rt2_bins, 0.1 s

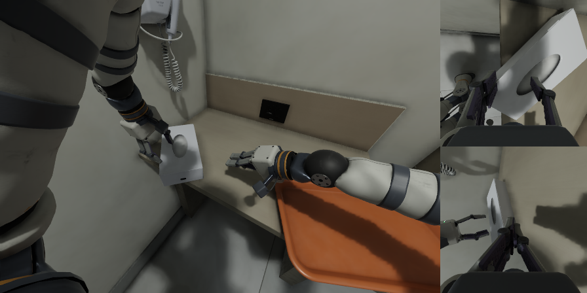R 430 166 87, 14 85 -50, 19 -52 -83, 0. L 357 393 90, 24 1 -97, 97 5 24, 66. Camera 145 44 409, 65 39 -65, 51 -86 0

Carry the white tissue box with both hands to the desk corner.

0 128 137 126 134 127 128 255 124 128 127 126 125 141 108
